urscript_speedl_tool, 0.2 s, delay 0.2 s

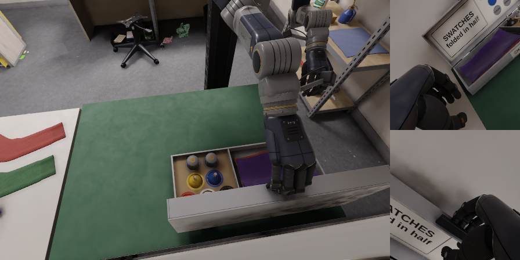R 188 390 133, 5 96 -27, 16 -27 -95, 36, tips 15 21 124, 21 72 125, 4 72 125, -13 72 121, -28 75 109. L 395 506 489, -2 94 -34, 7 34 94, 23, tips 15 -28 124, 21 -66 125, 4 -66 125, -12 -66 122, -28 -68 109. Base. Camera 638, -1 84 54, 100 1 0

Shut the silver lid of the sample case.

speedl(in_tool([0.005, -0.017, -0.017, 0.07, 0.00, 0.00]), a=5) # right
rq_move(187) # right
set_thumb([0.000, 0.030, 0.000]) # right
set_index([0.000, 0.008, 0.000]) # right
set_middle([0.000, 0.000, 0.000]) # right
set_ring([-0.001, 0.006, 0.001]) # right
set_little([0.000, -0.030, 0.000]) # right
speedl(in_tool([0.000, 0.000, 0.000, 0.00, 0.00, 0.00]), a=5) # left
rq_move(194) # left
set_thumb([0.000, 0.000, 0.000]) # left
set_index([0.000, 0.000, 0.000]) # left
set_middle([0.000, 0.000, 0.000]) # left
set_ring([0.000, 0.000, 0.000]) # left
set_little([0.000, 0.000, 0.000]) # left
set_base([0.000, 0.000, 0.00])
